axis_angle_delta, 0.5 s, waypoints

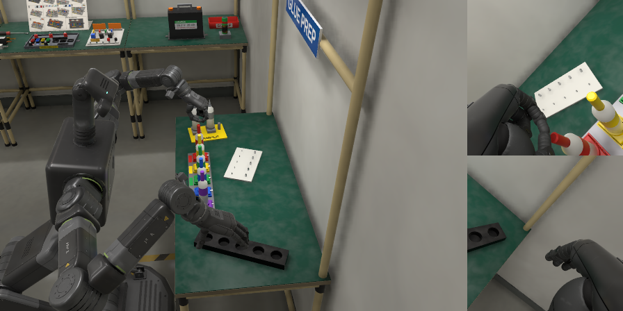R 450 -368 1023, 0 0 -100, 100 9 0, 96, tips 15 -12 123, 21 106 124, 4 106 125, -13 107 122, -28 104 102. L 416 369 942, 0 -1 -100, -97 25 -1, 0, tips 17 -40 106, 20 -50 107, 6 -45 63, -10 -43 56, -22 -42 51. Base. Camera 401 -1154 1898, 8 80 -60, 99 -10 0

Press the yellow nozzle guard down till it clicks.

right position: 0.0 0.0 0.0; rotation: -0.27 -0.08 -0.96 0.5
left position: 0.0 -3.9 2.0; rotation: 0.75 -0.66 0.06 0.5; thumb: 0.1 -0.1 -0.1; index: 0.0 0.0 -0.1; middle: 0.0 0.0 0.0; ring: 0.1 0.0 0.0; little: 0.0 0.0 0.0
base: 0.0 -0.1 0.0
